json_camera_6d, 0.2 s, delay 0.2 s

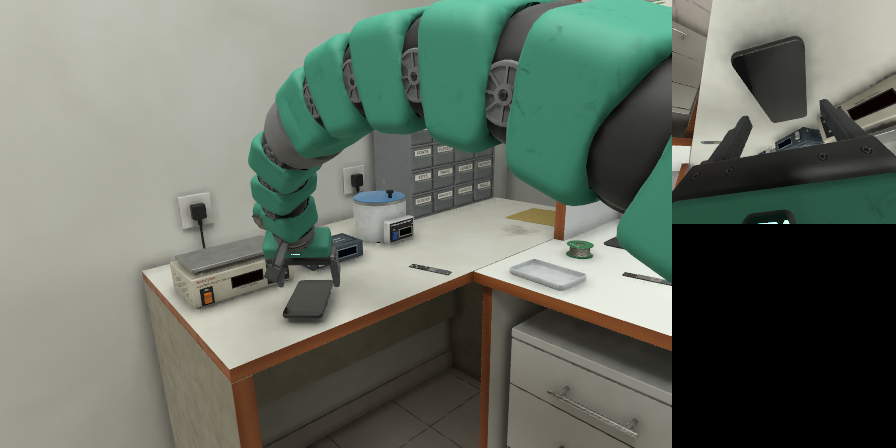R -52 103 847, 13 67 73, -99 3 14, 95. Camera 380, -6 -96 -27
{"arm": {"position": [-0.052, 0.103, 0.847], "rotation": [-0.077, 0.743, -0.665, -0.989, 0.027, 0.144], "gripper": 0.095}}

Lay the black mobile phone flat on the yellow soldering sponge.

{"arm": {"position": [-0.058, 0.064, 0.811], "rotation": [-0.076, 0.741, -0.667, -0.989, 0.030, 0.146], "gripper": 0.095}}
